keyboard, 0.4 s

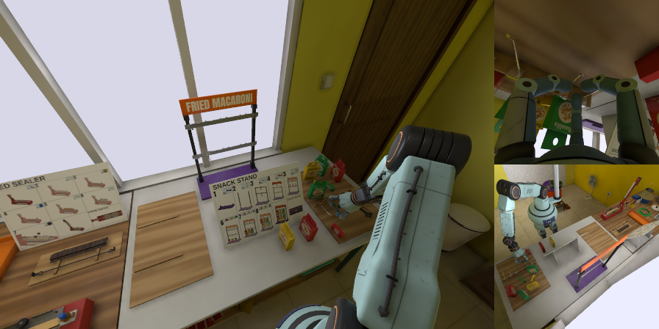R 440 747 528, -15 92 36, -93 0 -37, 15, tips 0 -15 132, 13 8 133, -14 8 133. Base. Camera 1578, 0 66 75, 100 0 0

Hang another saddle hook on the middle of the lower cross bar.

> f7
